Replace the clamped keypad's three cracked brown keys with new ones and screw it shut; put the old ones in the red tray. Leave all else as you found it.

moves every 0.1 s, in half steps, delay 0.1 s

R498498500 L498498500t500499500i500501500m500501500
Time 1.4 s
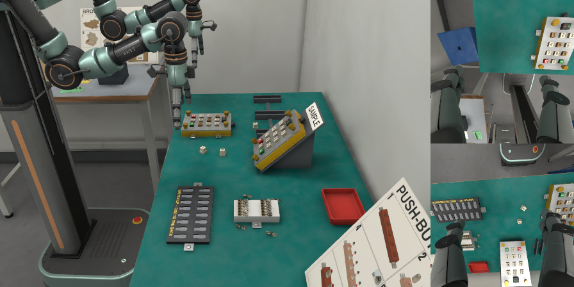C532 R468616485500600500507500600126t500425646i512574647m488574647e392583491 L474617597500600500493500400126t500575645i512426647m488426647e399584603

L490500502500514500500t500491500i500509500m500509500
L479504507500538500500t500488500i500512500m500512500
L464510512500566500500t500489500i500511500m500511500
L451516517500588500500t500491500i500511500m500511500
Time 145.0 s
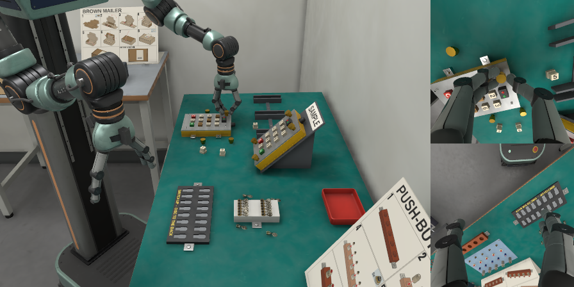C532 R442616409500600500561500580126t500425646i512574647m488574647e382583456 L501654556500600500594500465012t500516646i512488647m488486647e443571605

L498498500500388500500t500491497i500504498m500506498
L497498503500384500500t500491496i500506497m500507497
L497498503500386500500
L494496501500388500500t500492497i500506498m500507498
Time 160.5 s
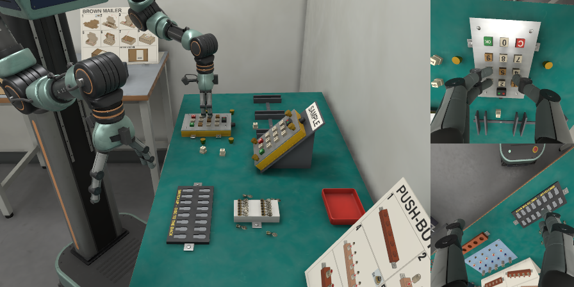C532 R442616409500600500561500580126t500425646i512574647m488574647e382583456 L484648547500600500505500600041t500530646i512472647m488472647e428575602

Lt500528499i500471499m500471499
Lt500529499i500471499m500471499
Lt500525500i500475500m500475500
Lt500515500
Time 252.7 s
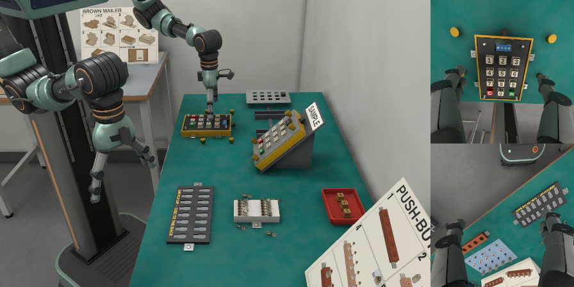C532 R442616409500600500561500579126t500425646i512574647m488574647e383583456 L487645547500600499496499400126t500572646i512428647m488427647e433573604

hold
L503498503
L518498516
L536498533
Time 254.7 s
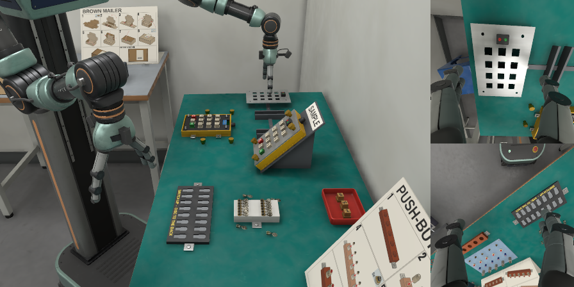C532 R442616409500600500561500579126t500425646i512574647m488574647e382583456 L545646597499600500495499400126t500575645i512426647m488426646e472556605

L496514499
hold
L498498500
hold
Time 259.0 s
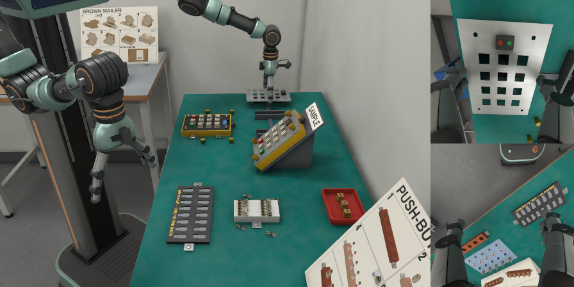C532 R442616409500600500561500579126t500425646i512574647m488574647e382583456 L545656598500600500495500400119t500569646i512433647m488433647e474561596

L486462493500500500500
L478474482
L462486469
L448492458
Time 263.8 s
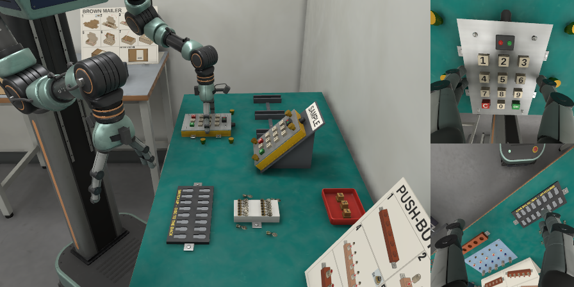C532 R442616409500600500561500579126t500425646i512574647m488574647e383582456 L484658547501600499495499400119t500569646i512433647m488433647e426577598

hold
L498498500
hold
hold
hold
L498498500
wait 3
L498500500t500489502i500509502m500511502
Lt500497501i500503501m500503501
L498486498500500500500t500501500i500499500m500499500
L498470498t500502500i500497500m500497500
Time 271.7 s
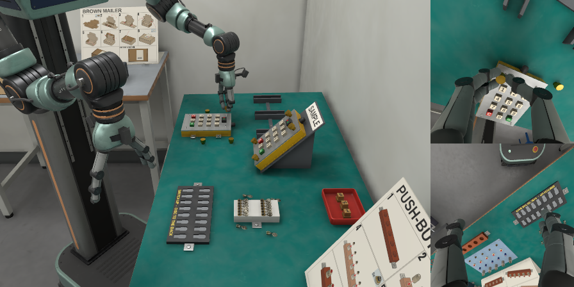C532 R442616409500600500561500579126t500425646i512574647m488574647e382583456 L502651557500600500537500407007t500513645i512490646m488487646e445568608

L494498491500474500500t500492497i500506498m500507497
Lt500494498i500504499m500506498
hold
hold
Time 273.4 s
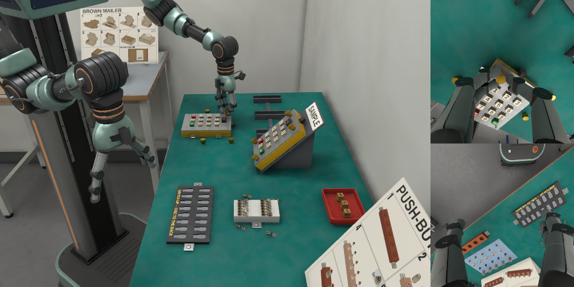C532 R442616409500600500561500579126t500425646i512574647m488574647e382583456 L501654556500600500551500414008t500514645i512490646m488487646e442572605

L498500498500594500500
L498500498500610500500i500506498
L496498499500612500500t500490496m500508497
L496498499500610498500i500507497
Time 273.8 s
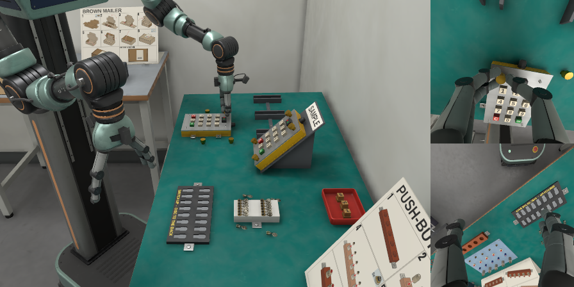C532 R442616409500600500561500579126t500425646i512574647m488574647e383583456 L501654555500600500498500400008t500513645i512490646m488488646e442572604

L496498499500614498500
L496498501500612500500
L496498501502612500500
L496498501502614500500
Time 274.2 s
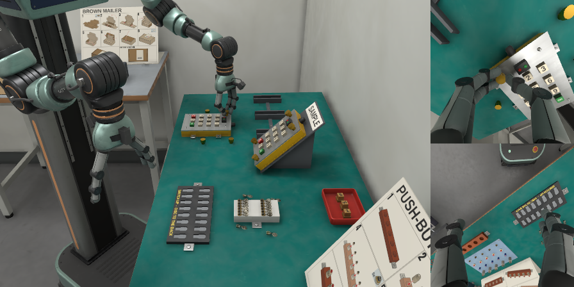C532 R442616409500600500561500579126t500425646i512574647m488574647e383583456 L500654555500600500425500433007t500513645i512490646m488488646e442572604

L497498503500614500500
L498498502500612500500
L498498502500612500500
L498498502500614500500
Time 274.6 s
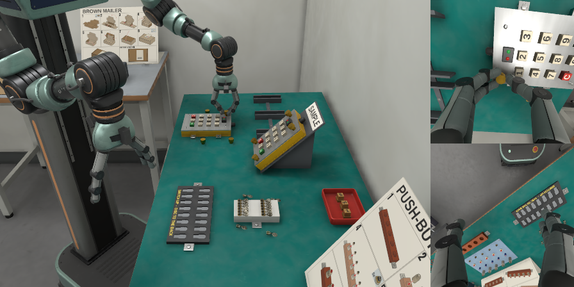C532 R442616409500600500561500579126t500425646i512574647m488574647e383583456 L500654556500600500401500511007t500513645i512490646m488488646e442572605

L500498502500614500500
L500498502500614500500
L500498502500614498500
L500498502500610498500
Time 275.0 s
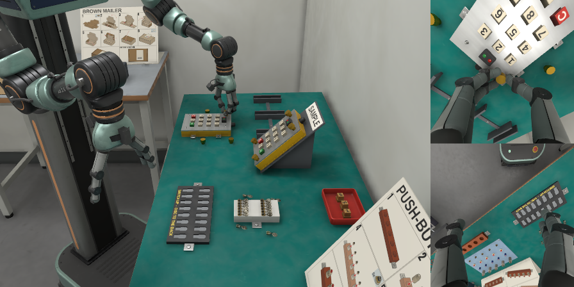C532 R442616409500600500561500579126t500425646i512574647m488574647e383583456 L500654556500600500443500582007t500513645i512490646m488488646e442571605

L502498500500614500500
L502498500502612500500
L502498500502612500500
L502498500500610500500
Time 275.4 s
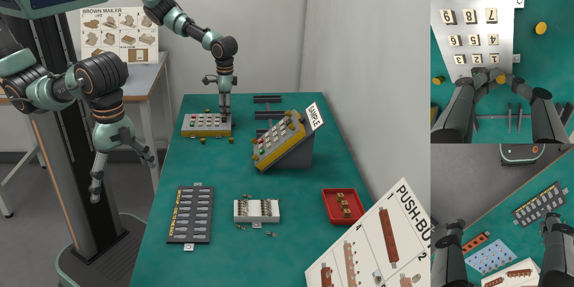C532 R442616409500600500561500579126t500425646i512574647m488574647e383583456 L500654556500600500523500597007t500513645i512490646m488488646e442571605

L502498498500610500500
L502498498500612498500
L502498498500614498500
L500498498500612500500
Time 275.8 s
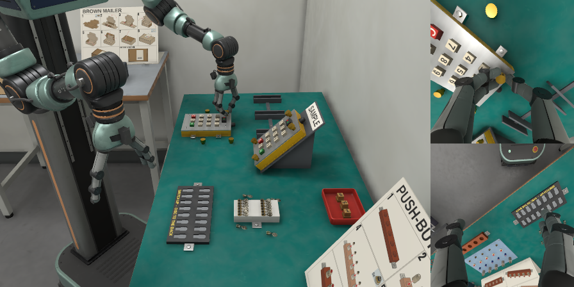C532 R442616409500600500561500579126t500425646i512574647m488574647e383583456 L501654556500600500588500548007t500513645i512490646m488488646e443571605

L499498496500614500500
L499498496500612500500
L499498496500578498500
L498498498500532498500
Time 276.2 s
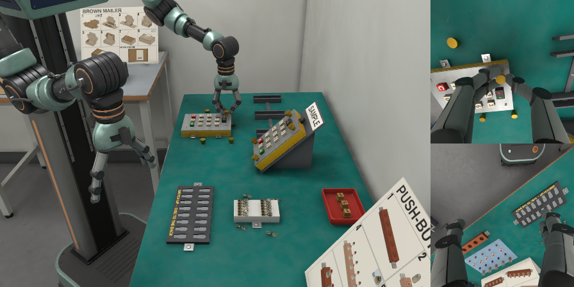C532 R442616409500600500561500579126t500425646i512574647m488574647e383583456 L501654556500600500594500466007t500513645i512490646m488488646e443571605

hold
hold
L498498498t500494498i500504499m500506498
L498498498500492500500t500499500i500501500m500501500
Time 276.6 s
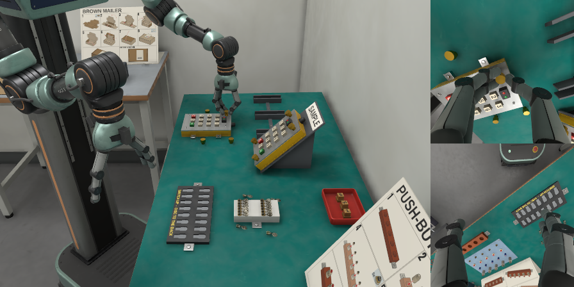C532 R442616409500600500561500579126t500425646i512574647m488574647e383583456 L501654556500600500588499453007t500513645i512490646m488487646e443571605

L498496498500452500500t500501500i500499500m500499500
L498494500500410500500t500502500i500498500m500498500
L498494500500392500500t500504500i500496500m500497500
L496494501500390500500
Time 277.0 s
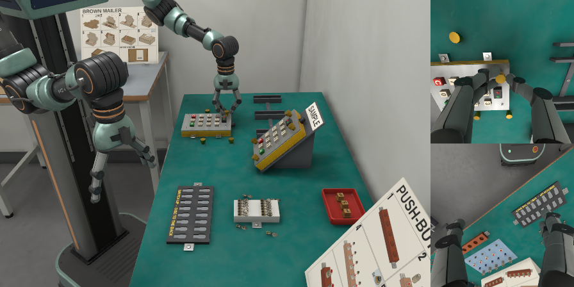C532 R442616409500600500561500579126t500425646i512574647m488574647e383583456 L501653556500600500600500496011t500515645i512488647m488485647e443571605

L496494501500388500500m500498500
L497496503500388500500i500498499m500499499
L497498503500388500500i500499499
L497498503500386500500i500498500
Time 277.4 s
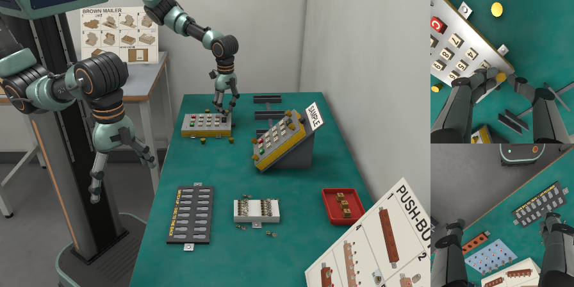C532 R442616409500600500561500579126t500425646i512574647m488574647e383583456 L501653556500600500570500572017t500518646i512485646m488483646e443571605

L496498501500388500500m500500501
L496498499500388500500t500501500
L496498499500386500500
L496498499500388500500i500499500
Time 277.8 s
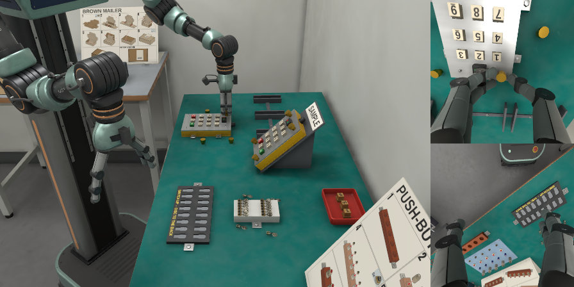C532 R442616409500600500561500579126t500425646i512574647m488574647e382583456 L501653556500600500492500600018t500518646i512483646m488483647e443571606

L496498499500390498500
L496498499500388498500
L496498499498388500500
L497498497498390500500
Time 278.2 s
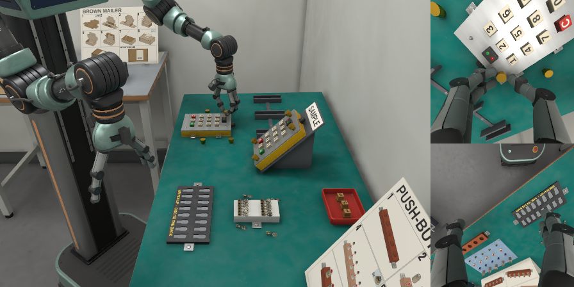C532 R442616409500600500561500579126t500425646i512574647m488574647e382583456 L500653556500600500421500561019t500519646i512483646m488483647e442571606

L498498498500386500500
L498498498500386500500
L498498498500386500500
L499498496500388500500
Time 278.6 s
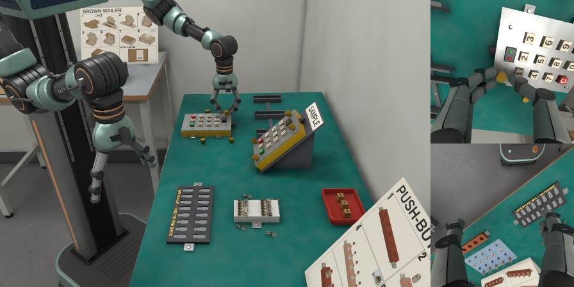C532 R442616409500600500561500579126t500425646i512574647m488574647e382583456 L500653556500600500402500482019t500519646i512483646m488483647e442571605

L500498498500388500500
L500498498500388498500
L500498500500388498500
L498498500500384500500
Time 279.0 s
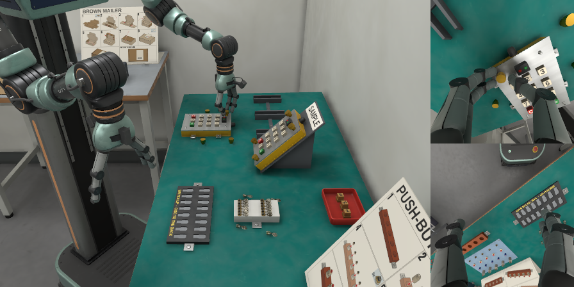C532 R442616409500600500561500579126t500425646i512574647m488574647e382583456 L501653555501600500457500410019t500519646i512483646m488483647e442572605

L500500500500382500500
L500502500500384500500
L500502502500390500500
L500500500500426500500
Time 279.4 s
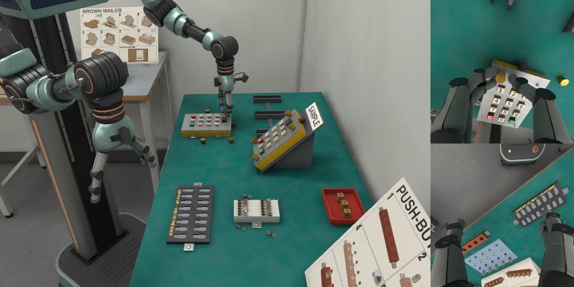C532 R442616409500600500561500579126t500425646i512574647m488574647e382583456 L501653555500600500532500405019t500519646i512483646m488483647e442572604

L498498500500472498500
hold
hold
L498498500500502500500t500496500i500503500m500504500
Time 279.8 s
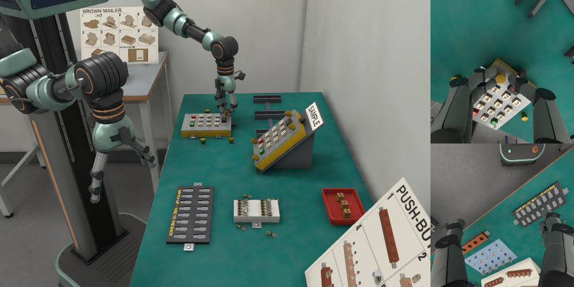C532 R442616409500600500561500579126t500425646i512574647m488574647e382583456 L501654555501600500552500415019t500519646i512483646m488483647e442572604

Lt500495500i500505500m500506500
L498498500500502500500t500495500
L498498498500504500500t500495500i500505500m500502499
L498498498500508500500t500499500i500505500
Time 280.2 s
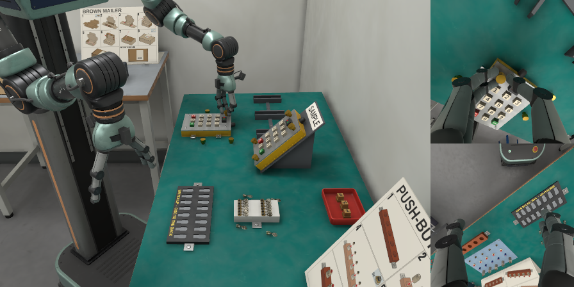C532 R442616409500600500561500579126t500425646i512574647m488574647e382583456 L501654556500600500551500414011t500515646i512487647m488486648e442572604

L498498498500518500500t500499499i500501500m500503499
L498498498500554500500t500496498i500502498m500506498
L498498498500594500500t500492497i500504498m500508498
L496496499500614500500m500506498
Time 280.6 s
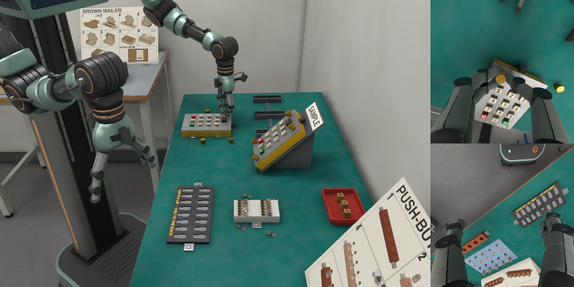C532 R442616409500600500561500579126t500425646i512574647m488574647e382583456 L501654555500600500523500403009t500514645i512487646m488487647e442572604

L496496501500616500500i500505498m500506498
L496498501500616498500t500493497m500507497
L496496501500616498500t500492497i500506498m500508497
L498496500500618500500
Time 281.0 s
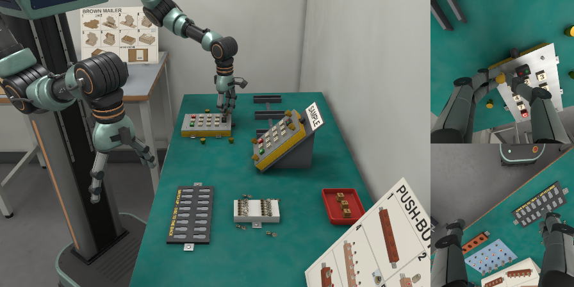C532 R442616409500600500561500579126t500425646i512574647m488574647e383583456 L500654555500600500441500419008t500513645i512488646m488487647e442572604

L498498502500618500500
L498496502500614500500t500491496
L498496502500618500500
L498498502500620500500
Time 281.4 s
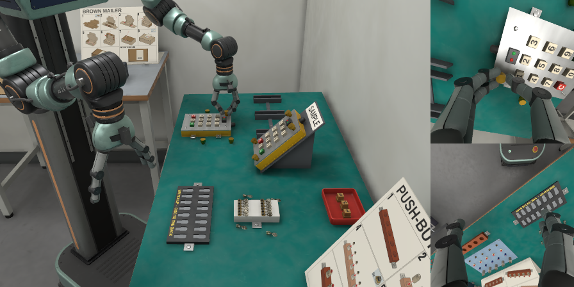C532 R442616409500600500561500579126t500425646i512574647m488574647e382583456 L500654556500600500400500493008t500513646i512489646m488488647e442571605

L498496502500618498500
L500496502500614498500
L500496502502618500500
L500496500502616500500
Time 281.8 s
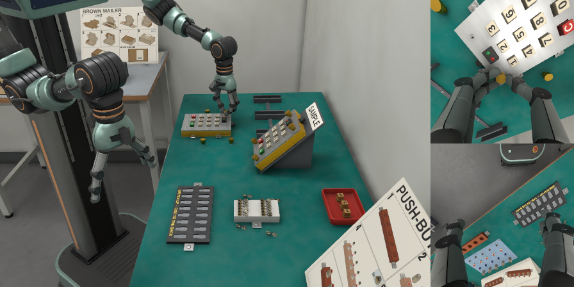C532 R442616409500600500561500579126t500425646i512574647m488574647e383583456 L500654556500600500432500573007t500513645i512489646m488488647e442571605

L500496500500614500500
L502496500500614500500
L502496500500614500500
L502496498500610498500
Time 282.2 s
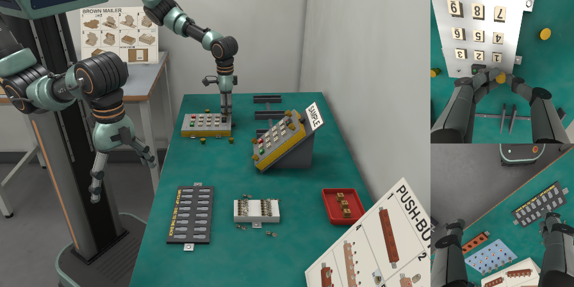C532 R442616409500600500561500579126t500425646i512574647m488574647e383583456 L501654556500600500511500599007t500513645i512489646m488488647e442571605

L502496498500608498500
L500496498500610500500
L500496498500612500500
L500496498500614500500
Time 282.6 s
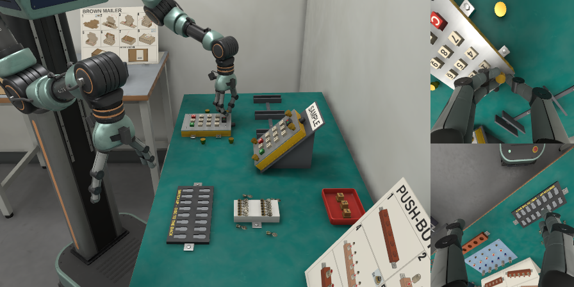C532 R442616409500600500561500579126t500425646i512574647m488574647e383583456 L501654556500600500580500560007t500513645i512489646m488488647e443571605

L499496496500618498500
L499496496500616498500
L497496497502614498500
L497496497502584500500
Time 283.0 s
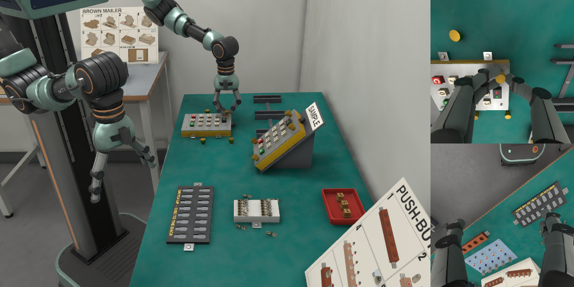C532 R442616409500600500561500579126t500425646i512574647m488574647e383583456 L501654556500600500598500478007t500513645i512489646m488488647e443571605

L498496498500536500500
Lt500493497i500504498m500506498
Lt500494498i500503499
hold
Lm500506498
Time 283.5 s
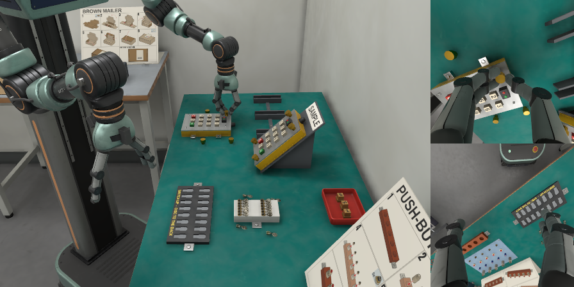C532 R442616409500600500561500579126t500425646i512574647m488574647e382583456 L501654556500600500588500453008t500513646i512488646m488487647e443572604

hold
L498496498
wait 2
Lt500496499i500503499m500504499
L498494498500492500500t500499500i500501500m500501500
L498494500500452500500t500501500i500499500m500499500
L498494500500410500500t500502500i500497500m500498500
L496492501500392500500t500504499i500496499m500497499
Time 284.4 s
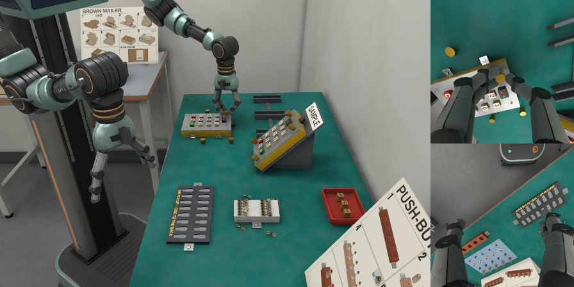C532 R442616409500600500561500579126t500425646i512574647m488574647e382583456 L501653556500600500594500467010t500514646i512488647m488486648e443571605

L496492501500390500500t500504499i500496499m500496499
L497496503500386500500i500497500
L497498503500388500500t500502500
L495498503500386500500m500499500
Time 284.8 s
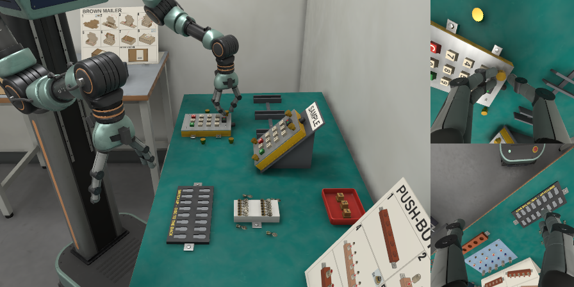C532 R442616409500600500561500579126t500425646i512574647m488574647e382583456 L501653556500600500589500546018t500518645i512483646m488482647e443571605

L495498503500388500500m500501500
L496498501500388500500
L496498499500390500500
L496498499500388500500
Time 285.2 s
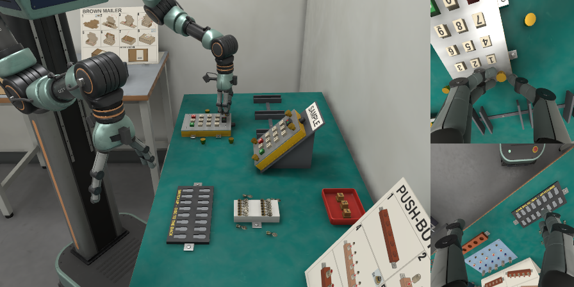C532 R442616409500600500561500579126t500425646i512574647m488574647e382583456 L501653556500600500524500597019t500518645i512483647m488482647e443571606

L496498499500388500500
L496498499500388500500
L498498498498388498500
L498498498498386498500
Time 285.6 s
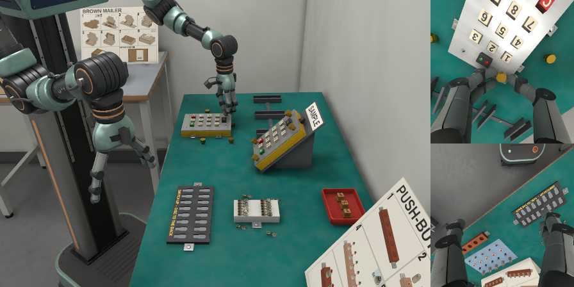C532 R442616409500600500561500579126t500425646i512574647m488574647e382583456 L500653556500600500444500583019t500518645i512483647m488482647e442571606

L496498499500390500500
L497496497500388500500
L499496496500388500500
L498498498500388500500
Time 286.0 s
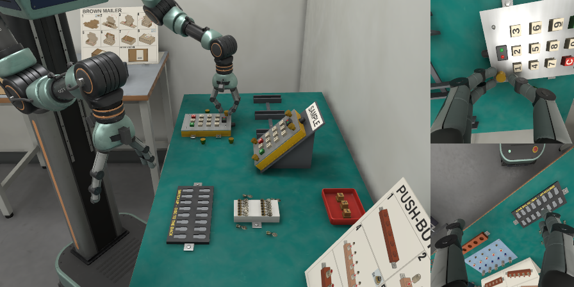C532 R442616409500600500561500579126t500425646i512574647m488574647e382583456 L500653556500600500401500513019t500518645i512483647m488482647e442571606

L498498498500386500500
L498498498500388500500
L500498498498388500500
L500498500500390500500
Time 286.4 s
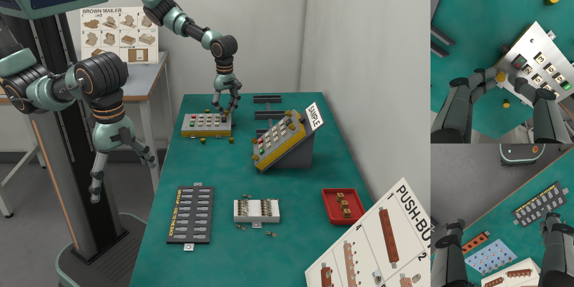C532 R442616409500600500561500579126t500425646i512574647m488574647e382583456 L500652555500600500424500434019t500518645i512483647m488482647e442571605

L500500500500384500500
L500502500500384500500
L500502500500382500500
L500500500500388500500
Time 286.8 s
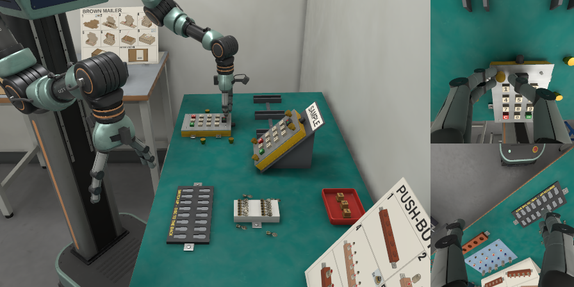C532 R442616409500600500561500579126t500425646i512574647m488574647e382583456 L501653555500600500499500400019t500518645i512483647m488482647e442572605

L498500500500428498500
L498498500500472498500
L498498500500494500500
hold
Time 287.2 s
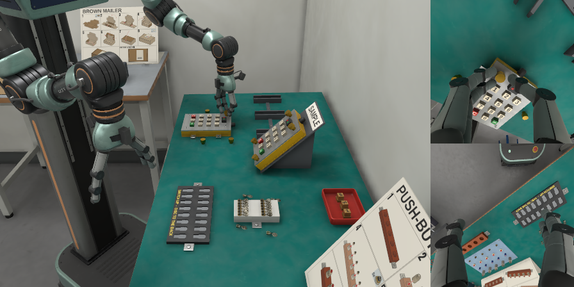C532 R442616409500600500561500579126t500425646i512574647m488574647e382583456 L501653555500600500552499414019t500518645i512483647m488482647e442572604

Lt500497500i500503500m500504500
Lt500495500i500505500m500506500
L498498500500502500500
Lt500495500i500505500m500506500
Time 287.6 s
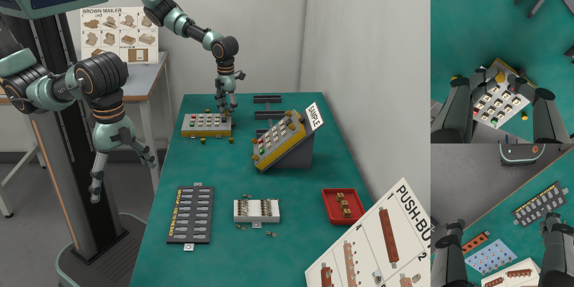C532 R442616409500600500561500579126t500425646i512574647m488574647e382583456 L501653555500600500552500414015t500516645i512484647m488485647e443572604

L498498500500504500500t500498500i500505500m500501499
L498498498500506500500t500499500i500501500m500503499
L498498498500514500500t500496498i500503498m500505498
L498498498500552498500t500494497i500504497m500507497
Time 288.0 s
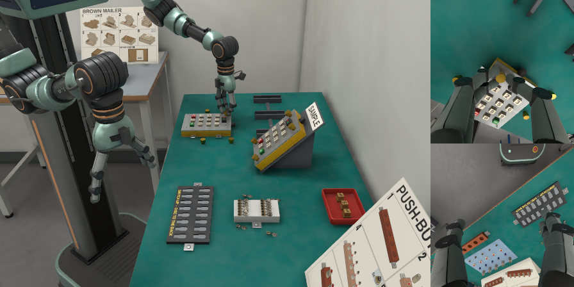C532 R442616409500600500561500579126t500425646i512574647m488574647e382583456 L501653555500600500549500413010t500514646i512487647m488487647e443572604

L496498499500592498500i500505498m500506498
L496498499500612500500t500494498i500505498m500506498
L496496499500616500500t500493497i500506498m500506498
L496496501500616500500m500507498
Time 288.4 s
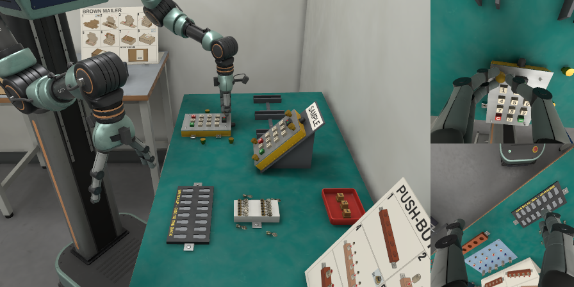C532 R442616409500600500561500579126t500425646i512574647m488574647e383583456 L501654555500600500493500400008t500513645i512487646m488488647e442572604

L496498501500618498500t500492497i500507498m500508497
L496498501500616498500
L498496500500616500500
L498496500502618500500
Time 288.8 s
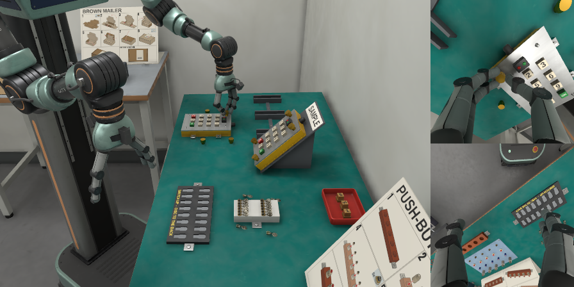C532 R442616409500600500561500579126t500425646i512574647m488574647e383583456 L500654555500600500420500441008t500513645i512488646m488488647e442571605

L498498500500614500500
L498498500500618500500
L498496500500616500500
L498496500500618500500
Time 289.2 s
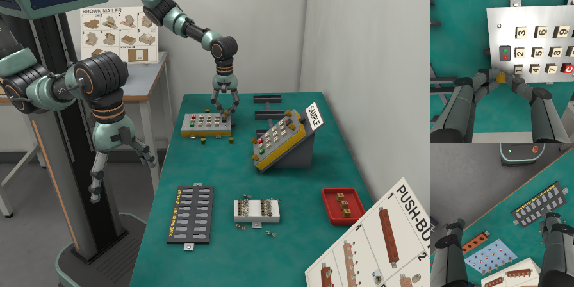C532 R442616409500600500561500579126t500425646i512574647m488574647e383583456 L500654556500600500403500524008t500513645i512489646m488489647e442571605

L498498500500618500500
L500496500500618498500
L500496500500614498500
L500498500500616500500
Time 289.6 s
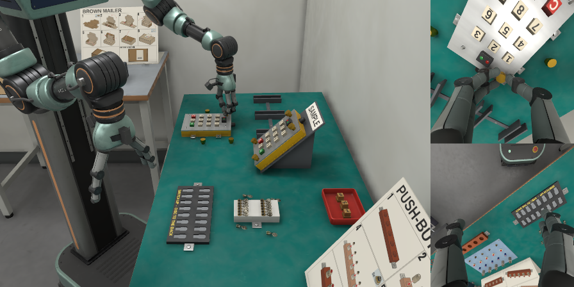C532 R442616409500600500561500579126t500425646i512574647m488574647e383583456 L500654556500600500456500590008t500513645i512489646m488489647e442571605

L500496500500614500500
L500496500500612500500
L500498498502614500500
L500496498502612498500
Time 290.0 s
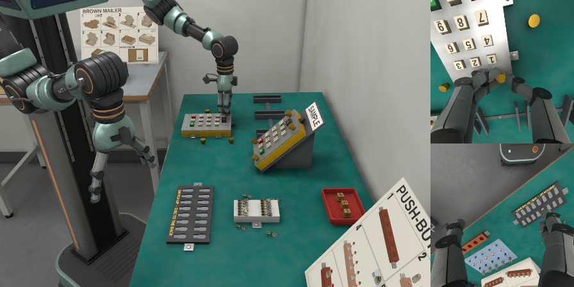C532 R442616409500600500561500579126t500425646i512574647m488574647e383583456 L501654556500600499538501592008t500513645i512489646m488489647e443571606

L500496498500612498500
L500498498500610500500
L499496496500614500500
L499496496500618500500
